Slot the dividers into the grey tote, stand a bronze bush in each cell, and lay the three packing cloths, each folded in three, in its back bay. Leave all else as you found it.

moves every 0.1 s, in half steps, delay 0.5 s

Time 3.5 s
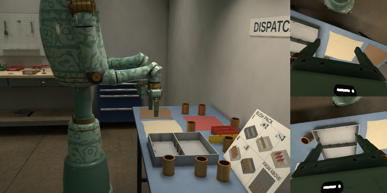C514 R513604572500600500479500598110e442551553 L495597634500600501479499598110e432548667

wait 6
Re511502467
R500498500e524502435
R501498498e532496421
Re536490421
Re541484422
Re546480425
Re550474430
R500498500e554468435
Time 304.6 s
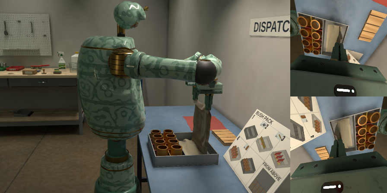C514 R577592548500600500401500490002e553536480 L572592598500600500599500510003e534557657

R478518498 L478518498
R480520497 L479522499
R480522497 L480522497
R480522497 L480522497
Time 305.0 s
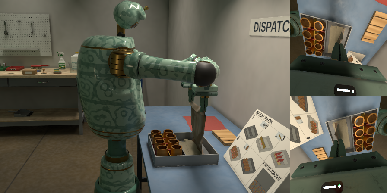C514 R571595548500600500401500490002e552537478 L566595598500600500599500511003e533559659

R480522497 L480522497e488524500
R480522497 L480522497
R482522498 L480522497
R482522498 L480522497
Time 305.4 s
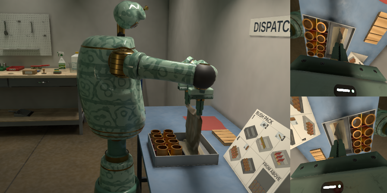C514 R566599548500600500401500490002e552539477 L561599597500600500599500511003e531562660

R479522499 L482522498
R479522499 L479522499
R482522498 L479522499
R480524497 L480522497
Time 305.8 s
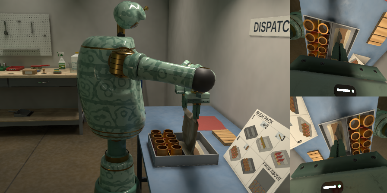C514 R562604547500600500401500490002e551542476 L557604597500600500599500510003e528566661

R480522497 L482522498
R485518498 L484520500
R487514499 L488514500
R491510499 L492508498
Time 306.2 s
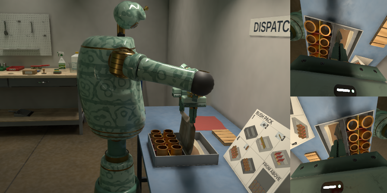C514 R559608547500600500401500490002e550545475 L553609597500600500599500510003e526570661

L496504500
Le495508497
hold
hold
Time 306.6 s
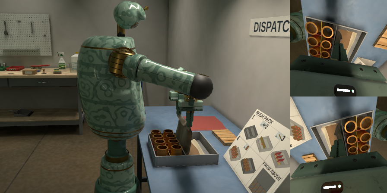C514 R555613546500600500401500490002e549548475 L550613596500600500599500510003e523573662

hold
hold
hold
hold
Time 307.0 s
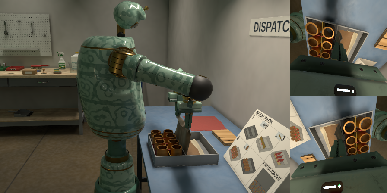C514 R554615546500600500401500490002e549549475 L549615596500600500599500511003e522575661

hold
R500504500 L500504500
R500508500 L501508498
R503516499 L503514499
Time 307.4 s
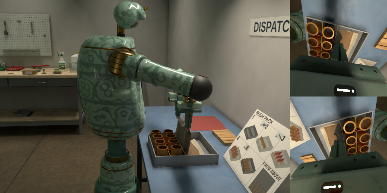C514 R554615546500600500401500490002e549549475 L549615596500600500599500511003e522575661

R504520500 L504520500
R506524501 L506524501
R509524501 L508524502500502500500
R512522503 L512522503
R517520503 L516518500
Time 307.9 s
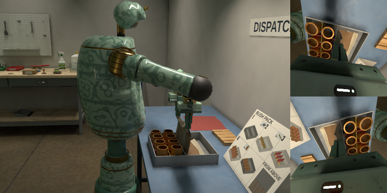C514 R554615546500600500401500490002e549550475 L549616596500600500599500510003e521576661

R520518503 L521516501
R522516502 L522516502
R523514500 L522516502
R522514502 L522516502
